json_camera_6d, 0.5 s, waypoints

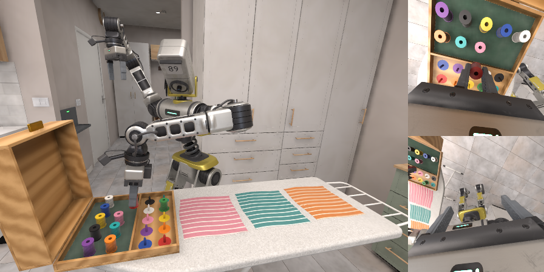R -390 -265 837, -2 97 26, -74 -19 64, 110. L -217 193 570, -16 96 23, -24 -26 94, 25. Base. Camera 1310, 2 -96 -26
{"right": {"position": [-0.390, -0.265, 0.837], "rotation": [-0.668, 0.178, -0.723, -0.744, -0.191, 0.640], "gripper": 0.110}, "left": {"position": [-0.217, 0.193, 0.570], "rotation": [-0.958, -0.095, -0.272, -0.240, -0.260, 0.935], "gripper": 0.025}, "base": [0.000, 0.000, 0.000]}

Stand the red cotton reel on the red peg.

{"right": {"position": [-0.390, -0.265, 0.837], "rotation": [-0.668, 0.178, -0.723, -0.744, -0.191, 0.640], "gripper": 0.110}, "left": {"position": [-0.106, 0.222, 0.501], "rotation": [-0.957, -0.096, -0.272, -0.239, -0.261, 0.935], "gripper": 0.020}, "base": [0.000, 0.000, 0.000]}
